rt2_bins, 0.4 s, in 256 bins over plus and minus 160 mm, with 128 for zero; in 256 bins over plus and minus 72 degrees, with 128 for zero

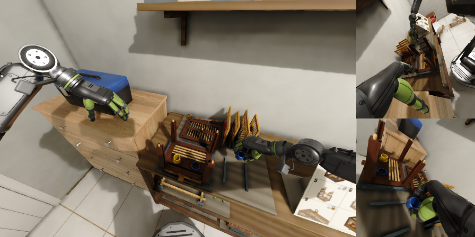R 379 -319 937, 11 13 -99, 82 54 17, 26, tips 15 26 124, 23 68 125, 6 67 125, -10 43 56, -22 42 51. L 453 225 1134, 0 1 -100, -1 100 1, 96, tips 15 12 123, 21 -106 124, 4 -106 125, -13 -107 122, -28 -104 102. Base. Camera 106 -7 1426, 74 -5 -67, -7 -100 0

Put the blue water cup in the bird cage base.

0 125 202 117 120 126 165 225 128 128 128 128 128 128 128 128 128 128 128 128 128 128 128 128 128 128 128 128 128 0 128 128 128 128 128 128 128 128 128 128 128 128 128 128 128 128 128 128
